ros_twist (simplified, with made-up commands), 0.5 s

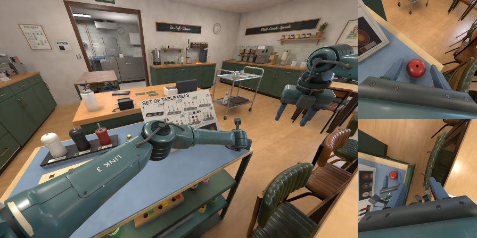R 578 -303 1079, 16 -6 -98, -37 -93 0, 62. L 646 -171 885, 72 -25 -65, -33 -94 1, 69. Base. Camera 117 19 1307, 84 18 -51, 21 -98 0

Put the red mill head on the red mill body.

right_twist: {linear: {x: 0.000, y: 0.000, z: 0.000}, angular: {x: 0.00, y: 0.00, z: 0.00}}
right_gripper: {position: 0.062}
left_twist: {linear: {x: 0.000, y: -0.001, z: -0.018}, angular: {x: 0.00, y: 0.00, z: 0.00}}
left_gripper: {position: 0.029}
cmd_vel: {linear: {x: 0.000, y: 0.000}, angular: {z: 0.000}}
